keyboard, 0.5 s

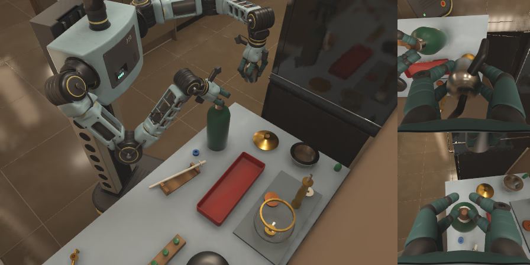R 82 759 830, 54 69 47, 66 0 -75, 16, tips 19 -16 131, 19 17 131, -19 16 131, -19 -16 131. L 195 708 889, 0 100 0, 71 0 71, 28, tips 19 23 130, 19 -22 130, -19 -22 130, -19 22 130. Base. Camera 1041, 0 76 65, 100 0 0

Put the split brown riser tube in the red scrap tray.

R> x16 thumb 0 7 0 index 0 -5 0 L> x15 index 1 0 0
